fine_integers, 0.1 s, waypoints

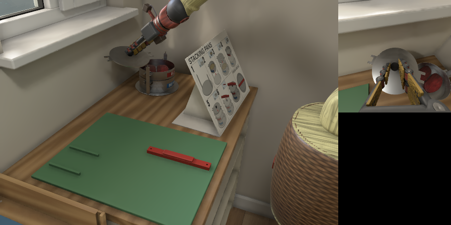R 824 -72 221, 76 -6 -65, -8 -100 0, 26. Base. Camera 119 876 626, 42 -75 -51, -87 -50 2
82353,-7209,22053,28271,-1142,12970,2577,0,0,0

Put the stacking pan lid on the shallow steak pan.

81879,-14461,23252,29386,1854,12245,0,38,-25,-1
